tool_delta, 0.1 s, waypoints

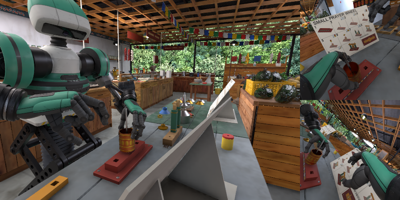R -138 139 345, 53 81 26, 73 -59 34, 56, tips 15 12 124, 24 82 125, 6 83 125, -10 40 66, -21 39 60. L -80 233 541, -20 90 -38, -70 14 70, 73, tips 15 -2 124, 24 -90 126, 6 -90 126, -10 -41 61, -22 -40 55. Base. Camera 336, 0 19 98, 100 -1 0

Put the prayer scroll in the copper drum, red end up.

R500500499500500500501t500499500i500500500m500499500r500500500l500500500 L500500500500500500499t500500500i500500500m500500500r500500504l500500503 B500499500
